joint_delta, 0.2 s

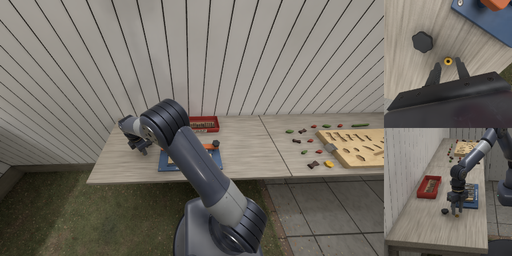R joints -49 53 66 0 61 95, 423 420 31, 0 0 -100, -72 -69 0, 38. Torso joints 499. Base. Camera 19 152 673, 66 -3 -75, -4 -100 0

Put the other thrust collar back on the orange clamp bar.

R500510506500484500500
